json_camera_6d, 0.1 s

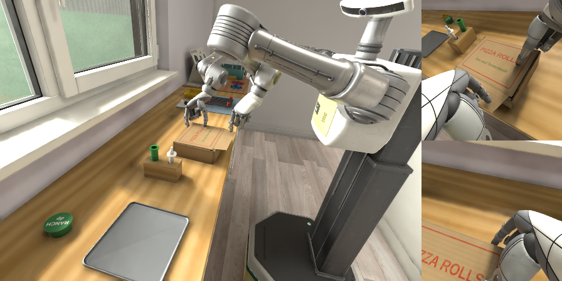R -64 -70 950, 7 100 2, -93 6 36, 40, tips 12 13 134, 16 91 136, 7 47 73, -11 44 65. L 123 -71 917, -2 65 76, 75 -49 44, 52, tips 11 -4 134, 16 -98 135, 6 -47 81, -11 -43 71. Base. Camera 468, 7 -87 -48
{"right": {"position": [-0.064, -0.070, 0.950], "rotation": [-0.359, 0.041, -0.933, -0.931, 0.062, 0.361], "gripper": 0.040, "thumb": [0.012, 0.013, 0.134], "index": [0.016, 0.091, 0.136], "middle": [0.007, 0.047, 0.073], "ring": [-0.011, 0.044, 0.065]}, "left": {"position": [0.123, -0.071, 0.917], "rotation": [-0.660, -0.581, 0.476, 0.751, -0.492, 0.440], "gripper": 0.052, "thumb": [0.011, -0.004, 0.134], "index": [0.016, -0.098, 0.135], "middle": [0.006, -0.047, 0.081], "ring": [-0.011, -0.043, 0.071]}, "base": [0.000, 0.000, 0.000]}

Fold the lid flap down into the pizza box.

{"right": {"position": [-0.064, -0.070, 0.950], "rotation": [-0.358, 0.040, -0.933, -0.931, 0.060, 0.360], "gripper": 0.037, "thumb": [0.012, 0.015, 0.134], "index": [0.016, 0.088, 0.135], "middle": [0.007, 0.047, 0.075], "ring": [-0.011, 0.044, 0.067]}, "left": {"position": [0.121, -0.058, 0.924], "rotation": [-0.660, -0.582, 0.475, 0.751, -0.491, 0.442], "gripper": 0.052, "thumb": [0.011, -0.004, 0.134], "index": [0.017, -0.098, 0.135], "middle": [0.006, -0.047, 0.080], "ring": [-0.011, -0.043, 0.071]}, "base": [0.000, 0.000, 0.000]}
